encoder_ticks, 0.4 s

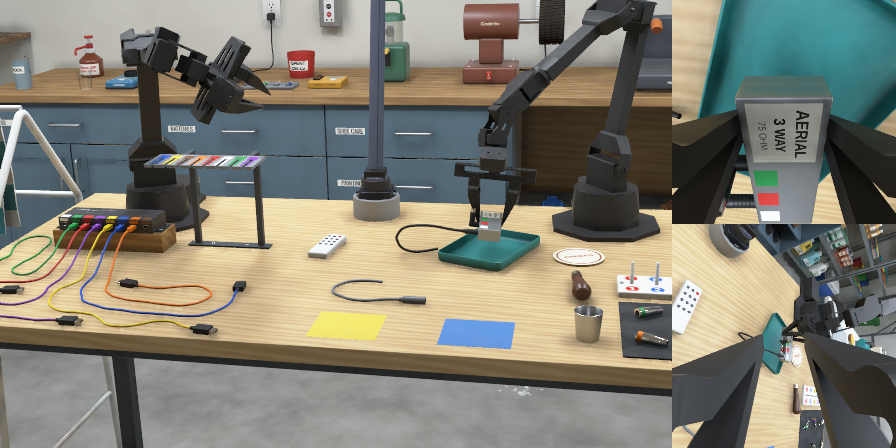R joints 24 23 61 63 111 14, 359 -149 321, -63 63 -47, -10 53 84, 24. L joints 60 -12 138 -9 45 61, 218 245 60, 19 -9 -98, 8 99 -7, 40. Camera 2019 265 627, -94 -16 -30, -16 99 -4
2326,2306,2739,2761,3314,2203,24,2729,1910,3614,1941,2560,2747,40

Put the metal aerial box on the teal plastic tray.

2326,2306,2739,2761,3314,2203,23,2743,1935,3635,1916,2529,2784,36
